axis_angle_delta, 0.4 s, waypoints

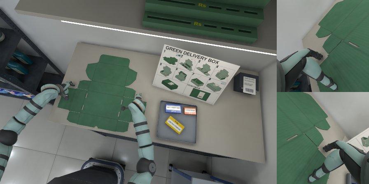R 661 -223 868, -12 0 -99, 99 0 -12, 81, tips 13 -10 103, 18 89 104, 3 90 105. L 658 226 868, -12 -1 -99, -99 -1 12, 81, tips 13 10 103, 18 -89 104, 3 -90 105. Base. Camera 384 -277 1861, 34 6 -94, 19 -98 1

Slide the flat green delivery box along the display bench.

right position: -0.2 0.0 -0.5; rotation: -0.20 0.87 0.46 0.1; thumb: 0.0 0.0 0.0; index: 0.0 0.0 0.0; middle: 0.0 0.0 0.0
left position: 0.0 -0.1 -0.4; middle: 0.0 0.0 0.0
base: 0.0 -0.1 0.1
